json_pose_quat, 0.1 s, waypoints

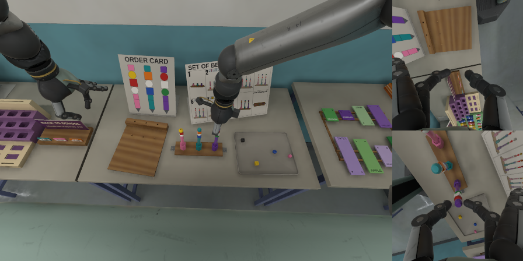R 484 -70 195, -1 0 -100, 94 -33 -1, 23, tips 0 -21 145, 23 100 131, 0 20 146, -23 101 131. L 446 377 334, 0 -1 -100, -95 30 0, 27, tips 0 23 144, 23 -100 131, 0 -22 146, -23 -102 129. Base. Head 2 59. Camera 124 4 765, 52 2 -86, 4 -100 0
{"right": {"position": [0.484, -0.070, 0.195], "rotation": [0.005, -0.816, -0.578, 0.003], "gripper": 0.023, "thumb": [0.000, -0.021, 0.145], "index": [0.023, 0.100, 0.131], "middle": [0.000, 0.020, 0.146], "ring": [-0.023, 0.101, 0.131]}, "left": {"position": [0.446, 0.377, 0.334], "rotation": [0.002, 0.592, -0.806, 0.004], "gripper": 0.027, "thumb": [0.000, 0.023, 0.144], "index": [0.023, -0.100, 0.131], "middle": [0.000, -0.022, 0.146], "ring": [-0.023, -0.102, 0.129]}, "base": [0.000, 0.000, 0.000], "head": [0.035, 1.023]}

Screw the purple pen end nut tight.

{"right": {"position": [0.483, -0.070, 0.196], "rotation": [0.004, -0.788, -0.616, 0.004], "index": [0.023, 0.103, 0.128], "ring": [-0.023, 0.103, 0.129]}, "left": {"rotation": [0.004, 0.592, -0.806, 0.007], "index": [0.023, -0.102, 0.130]}, "head": [0.025, 1.018]}
